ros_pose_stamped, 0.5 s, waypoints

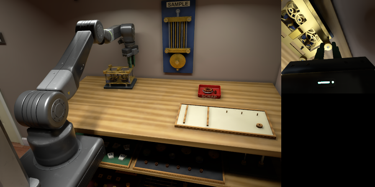R 827 -35 118, 0 0 -100, 93 -38 0, 22. Base. Camera -381 -472 592, 84 27 -47, 27 -96 -8
pose: {position: {x: 0.8272, y: -0.0354, z: 0.1185}, orientation: {x: -0.830, y: -0.558, z: 0.000, w: 0.001}}
gripper: {position: 0.0220}
base: {forward: 0.0000, left: 0.0000, turn_left: 0.000}

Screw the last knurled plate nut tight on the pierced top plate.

pose: {position: {x: 0.8271, y: -0.0354, z: 0.1200}, orientation: {x: -0.832, y: -0.555, z: 0.000, w: 0.000}}
gripper: {position: 0.0340}
